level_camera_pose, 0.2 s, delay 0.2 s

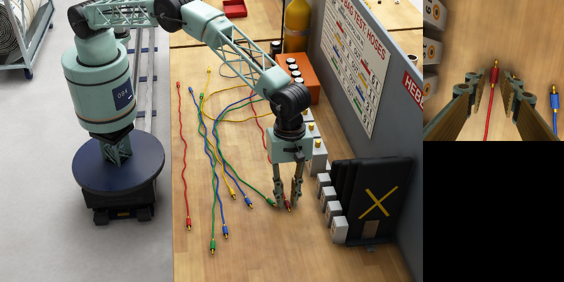R 187 1068 967, 2 99 -14, -99 0 -12, 28. Base. Camera 1895, -3 65 76, 100 4 0
R547767492502599486401500488028 B500500500

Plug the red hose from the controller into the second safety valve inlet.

R547767492502599486401500488000
